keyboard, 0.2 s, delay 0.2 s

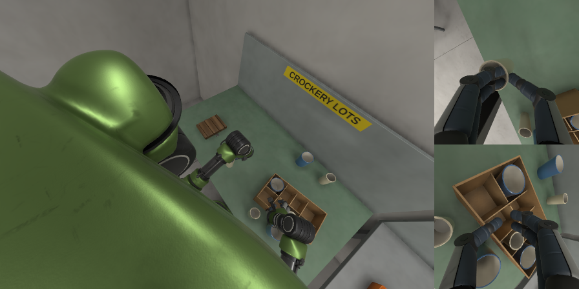R 298 768 77, 39 78 48, 81 -54 22, 14, tips 0 -16 145, 12 15 146, -12 15 147. L 92 718 306, -25 96 13, 97 24 10, 1, tips 0 10 144, 12 -9 146, -12 -8 146. Base. Camera 921, 0 88 48, 100 0 0

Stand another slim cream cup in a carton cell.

R> a2 f1 s3 k6 q11 l7 x1 L> d39 r1 s28 e13 x1
